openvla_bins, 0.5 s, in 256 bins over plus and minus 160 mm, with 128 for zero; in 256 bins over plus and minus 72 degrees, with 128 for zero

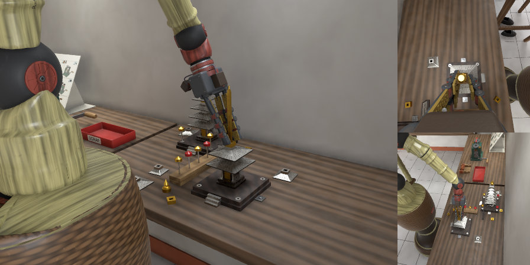R 79 9 970, 36 93 8, -62 30 -72, 21. Base. Camera 514, -5 -93 -35

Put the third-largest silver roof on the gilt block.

128 128 128 128 128 128 62 128 128 128
